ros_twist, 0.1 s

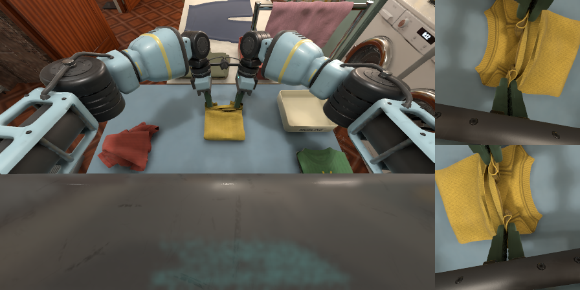R 586 -80 863, -23 17 -96, 97 0 -23, 5. L 589 31 863, -21 -18 -96, -98 1 22, 3. Base. Head 0 63. Camera 166 0 1317, 45 0 -89, 0 -100 0

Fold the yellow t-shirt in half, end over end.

right_twist: {linear: {x: 0.020, y: 0.002, z: -0.050}, angular: {x: 0.00, y: 0.00, z: 0.00}}
right_gripper: {position: 0.007}
left_twist: {linear: {x: 0.023, y: 0.001, z: -0.054}, angular: {x: 0.00, y: 0.00, z: 0.00}}
left_gripper: {position: 0.000}
cmd_vel: {linear: {x: 0.000, y: 0.000}, angular: {z: 0.00}}
head: {pan: 0.00, tilt: 0.00}
